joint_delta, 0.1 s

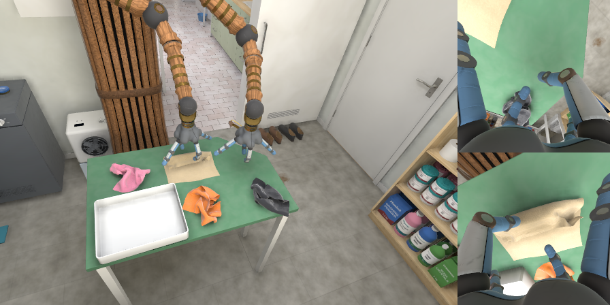R joints -86 67 124 71 -76 -51 -21, 459 225 910, 1 0 -100, 91 42 1, 81, tips 0 -51 179, 145 0 158, 0 50 179, -146 0 157. L joints 75 54 -108 83 55 -71 6, 585 482 944, 0 0 -100, -97 23 0, 30, tips 0 25 179, 146 0 158, 0 -25 179, -146 0 157. Torso joints 676. Base. Camera 1378 15 1860, -64 30 -70, 34 94 9

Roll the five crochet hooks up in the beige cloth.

R497506507508500499574499t500500500i501500499m500500500r500500500 L502497502501492498520501t500501500i499500500m500500500r501500500
